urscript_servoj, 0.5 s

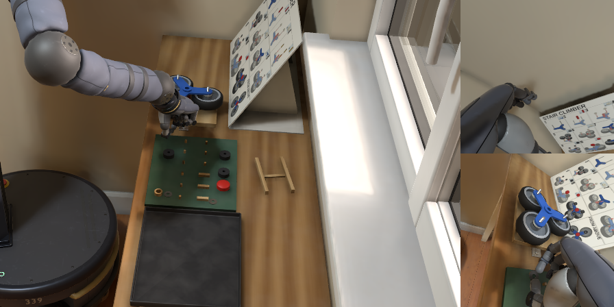R joints 15 70 -59 105 74 -22 -27, 378 -292 790, 0 0 -100, 64 77 0, 4, tips 18 32 107, 18 59 108, 7 44 68, -10 40 61, -21 40 55. L joints 87 -7 -36 71 26 -115 41, 610 -23 1313, 0 0 -100, -100 0 0, 96, tips 15 12 123, 21 -106 124, 4 -106 125, -13 -107 122, -28 -104 102. Torso joints 782. Camera 111 -1605 1815, 24 74 -63, 97 -24 8
servoj([0.2663, 1.2226, -1.0320, 1.8354, 1.2880, -0.3905, -0.4723]) # right
rq_move(245) # right
set_thumb([0.018, 0.032, 0.107]) # right
set_index([0.018, 0.059, 0.108]) # right
set_middle([0.007, 0.044, 0.068]) # right
set_ring([-0.010, 0.040, 0.061]) # right
set_little([-0.021, 0.040, 0.055]) # right
servoj([1.5197, -0.1152, -0.6364, 1.2464, 0.4528, -2.0090, 0.7184]) # left
rq_move(0) # left
set_thumb([0.015, 0.012, 0.123]) # left
set_index([0.021, -0.106, 0.124]) # left
set_middle([0.004, -0.106, 0.125]) # left
set_ring([-0.013, -0.107, 0.122]) # left
set_little([-0.028, -0.104, 0.102]) # left
set_torso([0.782])

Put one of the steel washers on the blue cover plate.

servoj([0.3513, 1.2242, -1.0367, 1.9116, 1.3197, -0.5060, -0.5142]) # right
rq_move(255) # right
set_thumb([0.018, 0.035, 0.105]) # right
set_index([0.019, 0.054, 0.106]) # right
set_middle([0.007, 0.045, 0.065]) # right
set_ring([-0.010, 0.041, 0.058]) # right
set_little([-0.021, 0.041, 0.053]) # right
servoj([1.5216, -0.1153, -0.6356, 1.2450, 0.4534, -2.0094, 0.7177]) # left
set_torso([0.781])
